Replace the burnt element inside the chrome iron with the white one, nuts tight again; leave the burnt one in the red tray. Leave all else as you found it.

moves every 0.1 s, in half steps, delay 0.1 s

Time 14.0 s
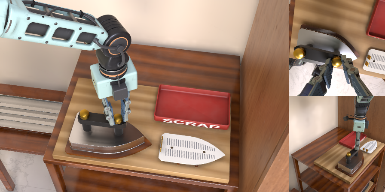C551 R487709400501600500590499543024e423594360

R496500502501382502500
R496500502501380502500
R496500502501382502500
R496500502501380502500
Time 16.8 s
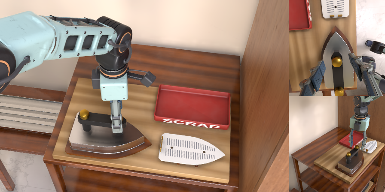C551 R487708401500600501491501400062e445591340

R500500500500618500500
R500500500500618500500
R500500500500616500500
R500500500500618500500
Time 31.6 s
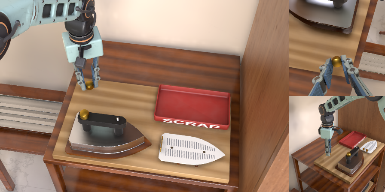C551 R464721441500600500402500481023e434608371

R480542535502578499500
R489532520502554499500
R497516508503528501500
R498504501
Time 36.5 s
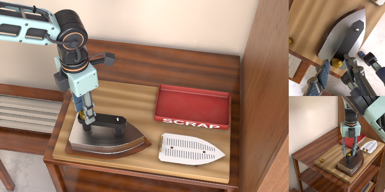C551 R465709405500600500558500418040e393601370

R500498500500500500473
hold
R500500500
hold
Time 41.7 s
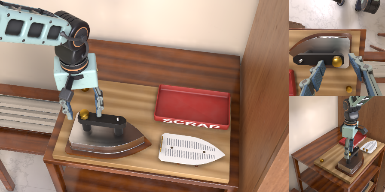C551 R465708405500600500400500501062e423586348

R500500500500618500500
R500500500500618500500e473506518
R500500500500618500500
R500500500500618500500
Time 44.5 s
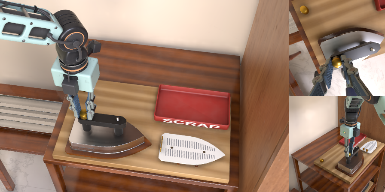C551 R465709405500600499600499497023e402593362

R500500500501384502500e530484478
R500500500501382502500
R501500502501382502500
R501500502499380503500
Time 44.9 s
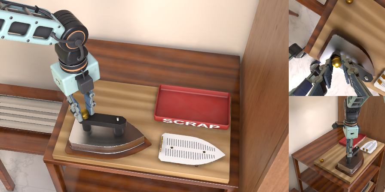C551 R465709405501600500574499568023e407591358

R501500502498384501500
R501500502500384500500
R501500502500382500500
R501500502500384500500
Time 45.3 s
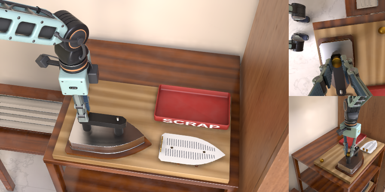C551 R465709405501600500493500600023e414588354

R501500502498384501500
R501500502498382501500
R501500502500382500500
R501500502500382500500e517498488
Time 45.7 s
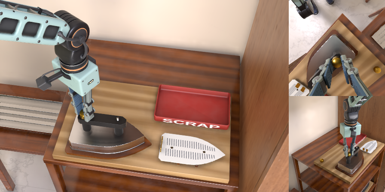C551 R465708405500600500418501557023e419587350

R501500502500386500500
R501500502500384500500
R501500502500382500500
R501500502500384500507
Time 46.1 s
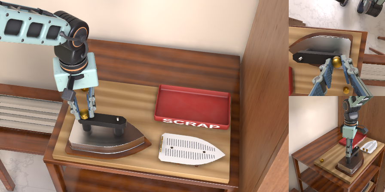C551 R465708405501600500404501471023e424586347

R501500502500384500500
R501500502500382500500
R501500502498382501500
R501500502498382501500
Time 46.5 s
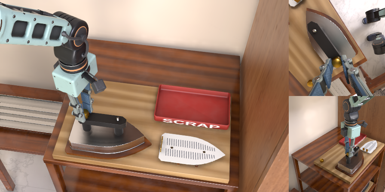C551 R465708405501600500462501408024e428586344

R501500502501384502500e516500491
R501498502501382502500
R501498502500384500500
R501498502500402500538
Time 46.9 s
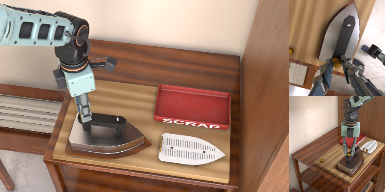C551 R465708405500600500549499413024e432586342

R501498502500484500500
R500500500502570499500
R499502498500608500500
R499500498500618500500
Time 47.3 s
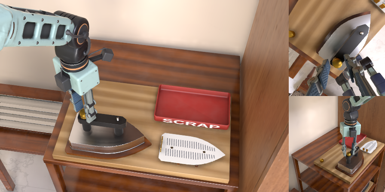C551 R465708405501600500561500421045e433586342

R500500500500620500500
R500500500500620500500
R500500500500618500500
R500500500500618500500
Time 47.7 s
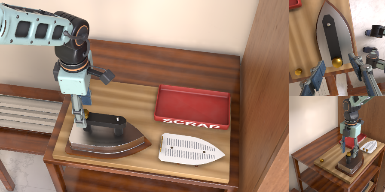C551 R465708405500600500477500403062e429586344

R500500500500616500500
R500500500500618500500
R500502500500618500500
R500502500500616500500
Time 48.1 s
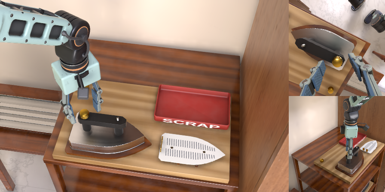C551 R465708405500600500406500467062e424586347

R500500500500618500500
R500500500500618500500
R499500498500616500500
R499500498500618500500
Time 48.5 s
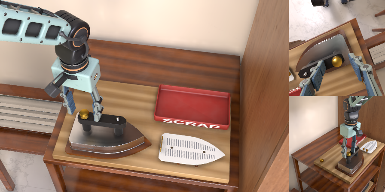C551 R465708405500600500410500543062e421587349

R500500500500616500500
R500500500500616500500
R500500500500618500500
R500500500500618500500e470510522
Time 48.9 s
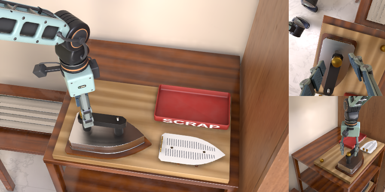C551 R465708405500600500477500597062e416588352

R501502502500614500500
R498500501500616500500
R499500498500616500500
R500500500500616500500
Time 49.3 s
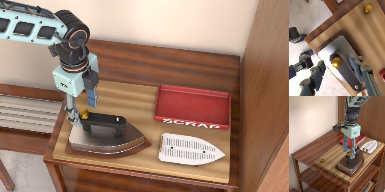C551 R465708405500600500562500579062e410590356

R500502500500616500500
R500502500500618500500
R500500500499616498500
R500500500497616499460e462526532
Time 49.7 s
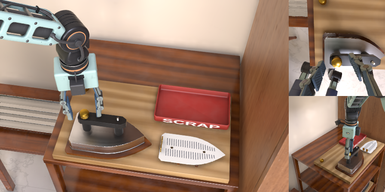C551 R465709404500600500600500501062e404593361

R500500500500616500460
R500502500500610500460e460534533
R500500500500568500460
R499500503500522500471
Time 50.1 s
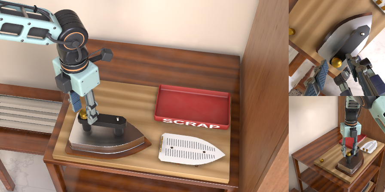C551 R465708404500600500565500424042e395599368

hold
hold
hold
hold
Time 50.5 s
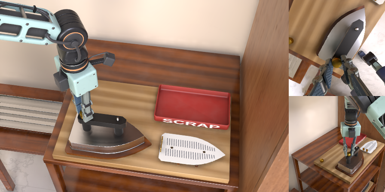C551 R465708405500600500557500418023e394600369

R500500500500450500500
R500500500500400500500
R500500500500384500500
R500500500500384500500
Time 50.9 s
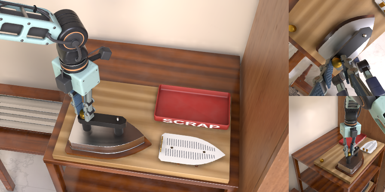C551 R465708405500600500589500454023e399596364

R500500500500384500500e530480478
R500500500500382500500
R502500499500384500500
R502500499500382500500
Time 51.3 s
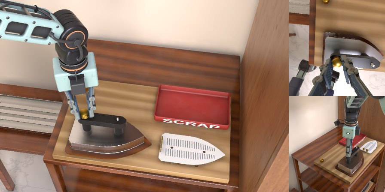C551 R465708405501600500596500529023e404592361

R502500499499380503500
R502500499499382503500
R503500501500382500500
R503500501500382500500
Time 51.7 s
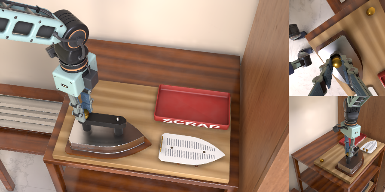C551 R465708405500600500537500593023e411589356

R503500501500386500500
R503500501498384501500
R503500501498384501500
R503500501500384500500e517498488
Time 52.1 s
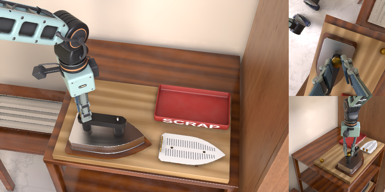C551 R465708405501600500450500587023e417587352

R501500502500384500500
R501500502500382500500
R501500502500384500500
R501500502500384500500
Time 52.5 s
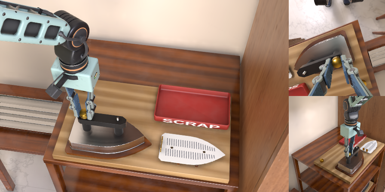C551 R465708405500600500401500516023e421587349

R501500502500384500500
R501500502500382500500
R501500502500384500500
R501500502500384500500
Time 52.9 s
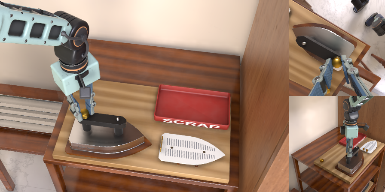C551 R465708405501600500426500433023e426586346

R501500502500384500500
R501500502500384500500
R501500502500384500500e514500492
R501498502500384500500
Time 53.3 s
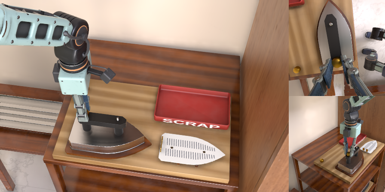C551 R465708405501600500505500400023e431586343

R500500500500382500500
R500498500500388500500
R500496500500432500500e520502487
R500492500500478500500
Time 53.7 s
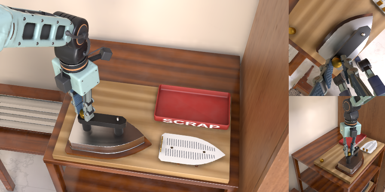C551 R465708405501600500580499440023e434586341

hold
hold
hold
R500482500500504500500
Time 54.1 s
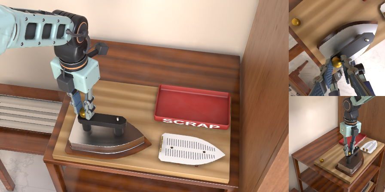C551 R465707405501600500586499448023e436586339

R500466504500508500500
R496470515500518500500
R490488531500528500500
R486514552498544501500
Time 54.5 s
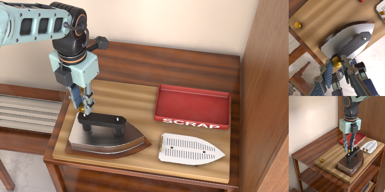C551 R465702406501600500581499442023e434585338

R480532570500562500500
R477548578500570500500
R478556573502572499500
R481566565502572499500
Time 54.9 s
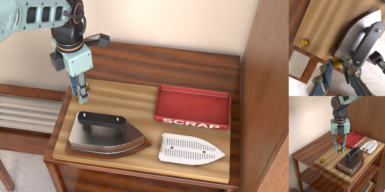C551 R461708420500600499550499413023e435592351

R483574556502572499500
R489574540502566499500
R493568523504554498500
R498550510504540498500
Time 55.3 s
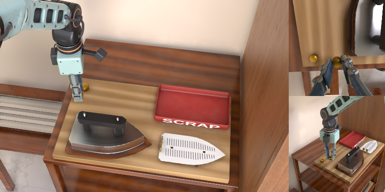C551 R457723432500600499499499400023e434602365

R499532503502526499500
R500516500500514500500
hold
hold
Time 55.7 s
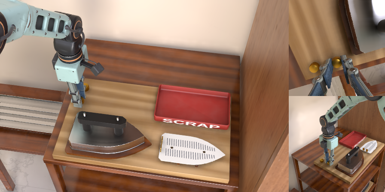C551 R457732434501600500478500403023e433606370

hold
R500508500
R500516500
R500518500
R500512500500500500519
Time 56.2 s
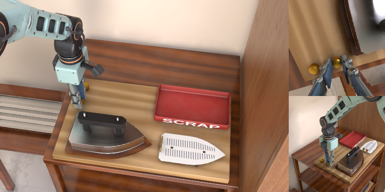C551 R457733434500600500477500403023e434607370

hold
hold
hold
hold
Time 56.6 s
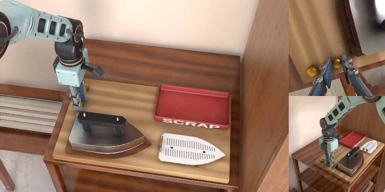C551 R457735433500600500477500403023e434608371

hold
hold
hold
hold
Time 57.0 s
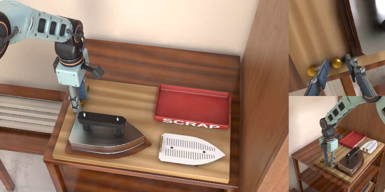C551 R457735434500600500477500403042e434608371

hold
R500474500
R500446500498500496504
R503426492497498484500
R506418484495498474508
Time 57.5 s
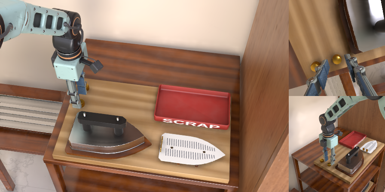C551 R457727433503600500478500403045e433605369

R510418467494498467500
R517426453494496466504
R520436441491496465500
R525442432491498465503
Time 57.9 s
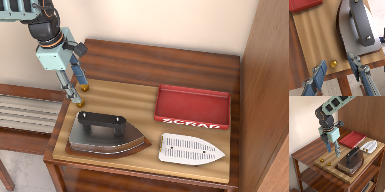C551 R460710425527596496480502402054e420594361

R527454427492498466500
R531464425492498466503
R531484436492498471500
R532504449493500475500
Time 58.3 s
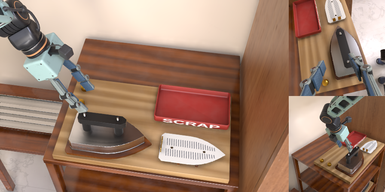C551 R465701410550586493483502402061e410586351

R527518466494500481500
R517522484494500487500
R509514496497500493500
R502506499
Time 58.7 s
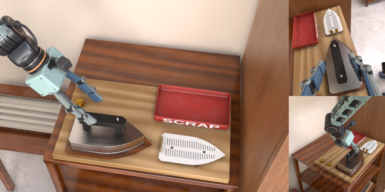C551 R470704404560579490483500401061e407587352

hold
hold
R508518499500500500497
R518536496500500500493
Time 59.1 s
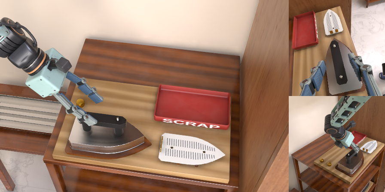C551 R471706404560579490483500401060e407588354

R523546497
R520544496
R514534498
R511520500
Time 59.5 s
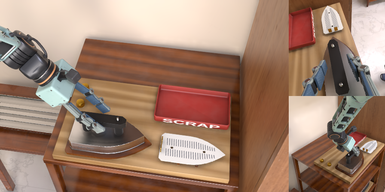C551 R475715403560579489483500401054e408592360

R504510500
hold
R499500498
R499500498500500500460
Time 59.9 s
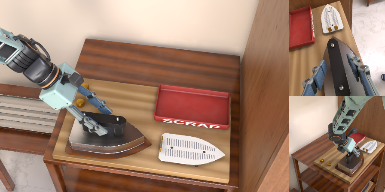C551 R476716403560579490483500401054e408593361

R500500500500500500460
R500500500500500500461
hold
hold
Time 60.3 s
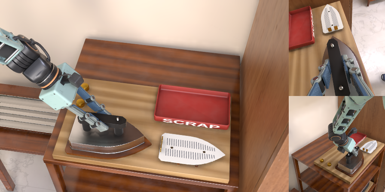C551 R476716403560579490483500401028e408593361

hold
hold
hold
R500472500
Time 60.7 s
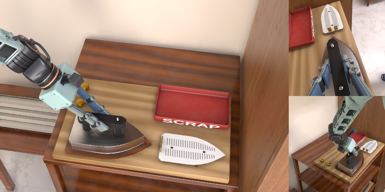C551 R476716403561579490483500401027e408593361

R500444500
R500418500
R501406502
R500400504500498500500
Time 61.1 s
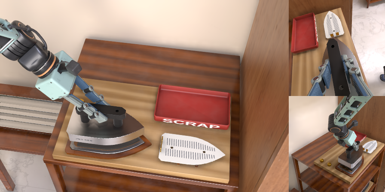C551 R476703403560579490483500401027e409588353

R502398510500494500500
R505404522500490500500
R506414539500490500500
R509436560499490498500
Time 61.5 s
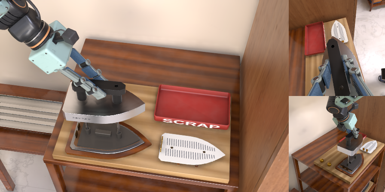C551 R477682406560580493489500401027e409581341

R512456578500490500500
R515482589502490499500e501526556
R517500598502490499500
R513518599501488497500
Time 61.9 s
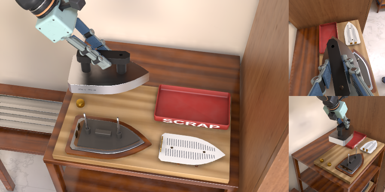C551 R479674423560580497495500400027e410584347

R517528598502488499500
R516540596502488499500
R514548592502488499500
R513554588504486498500
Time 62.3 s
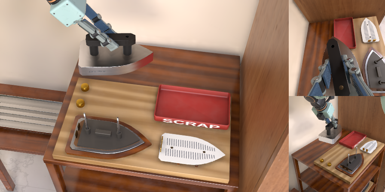C551 R483681445560580501503499400027e413595363

R513558584504486498500
R513562579502488499500
R512566578502488499500
R510570577502488499500
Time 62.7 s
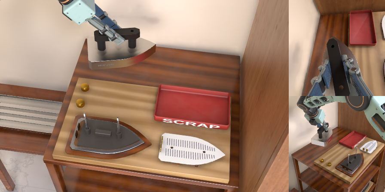C551 R486694463560580507512499401027e417609377

R512572571503488497500
R510570557503488497500
R505564541502490499500
R502550525502494499500
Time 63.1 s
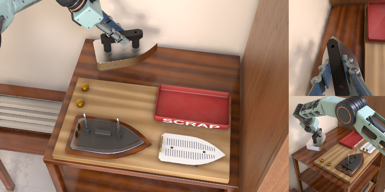C551 R488710477560579512520499402027e421627388

R501536513502496499500
R500516504
hold
hold
